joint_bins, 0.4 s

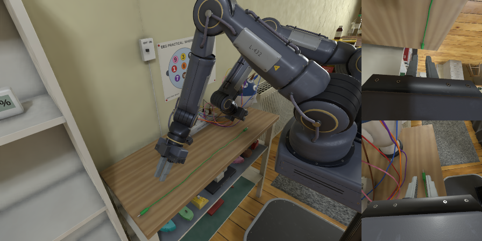R joints -26 79 16 81 -60 89 -9, 410 -35 99, -2 -72 -69, -100 4 0, 18. L joints 2 49 -29 108 -85 34 -29, 408 480 103, 0 64 -77, -100 -2 -1, 18. Torso joints 554. Base. Camera -1 703 577, 66 -56 -50, -68 -73 -9

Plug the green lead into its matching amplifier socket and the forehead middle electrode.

127 149 120 120 122 120 133 42 143 168 115 107 85 127 175 41 128 128 128 128
